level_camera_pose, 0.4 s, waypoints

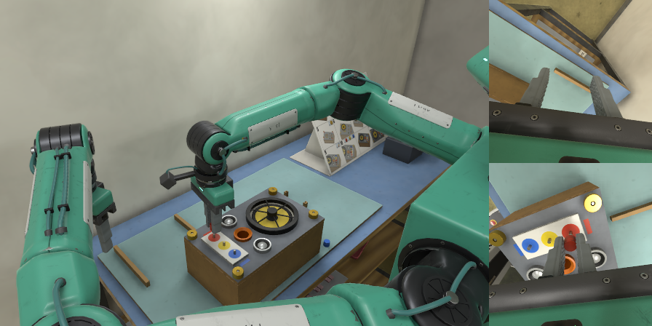R -69 539 632, 0 100 0, -55 0 84, 16. L -295 494 531, 0 100 0, -92 0 39, 56. Base. Camera 716, 0 51 86, 100 0 0
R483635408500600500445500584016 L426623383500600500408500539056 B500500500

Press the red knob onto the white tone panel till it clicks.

R483637408500600499445501583000 L426623383501600501408500539056
